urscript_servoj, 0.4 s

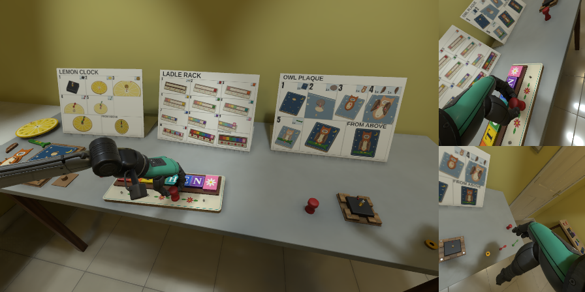R joints 115 90 -85 126 -114 101 -106, 421 -412 270, -1 0 -100, 69 -72 -1, 96, tips 15 -12 123, 21 106 124, 4 106 125, -13 107 122, -28 104 102. L joints 84 82 -93 126 69 -41 11, 442 230 60, 3 4 -100, -78 62 0, 18, tips 16 -31 124, 23 -65 125, 5 -63 124, -10 -41 58, -22 -41 52. Torso joints 232. Base. Head 11 32. Camera 149 17 494, 75 17 -63, 20 -98 -3
servoj([2.0103, 1.5776, -1.4898, 2.1968, -1.9889, 1.7548, -1.8469]) # right
rq_move(0) # right
set_thumb([0.015, -0.012, 0.123]) # right
set_index([0.021, 0.106, 0.124]) # right
set_middle([0.004, 0.106, 0.125]) # right
set_ring([-0.013, 0.107, 0.122]) # right
set_little([-0.028, 0.104, 0.102]) # right
servoj([1.4662, 1.4295, -1.6219, 2.1966, 1.1972, -0.7189, 0.1965]) # left
rq_move(206) # left
set_thumb([0.016, -0.031, 0.124]) # left
set_index([0.023, -0.065, 0.125]) # left
set_middle([0.005, -0.063, 0.124]) # left
set_ring([-0.010, -0.041, 0.058]) # left
set_little([-0.022, -0.041, 0.052]) # left
set_torso([0.232])
set_base([0.000, 0.000, 0.0000])
set_head([0.1992, 0.5507])

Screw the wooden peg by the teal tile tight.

servoj([2.0108, 1.5759, -1.4895, 2.1969, -1.9891, 1.7563, -1.8461]) # right
servoj([1.5341, 1.3015, -1.6432, 1.9218, 1.9220, -0.9077, -0.9520]) # left
rq_move(246) # left
set_thumb([0.017, -0.056, 0.114]) # left
set_index([0.022, -0.051, 0.120]) # left
set_middle([0.005, -0.053, 0.120]) # left
set_ring([-0.010, -0.042, 0.056]) # left
set_little([-0.021, -0.041, 0.051]) # left
set_base([0.000, 0.000, 0.0001])
set_head([0.2008, 0.5491])
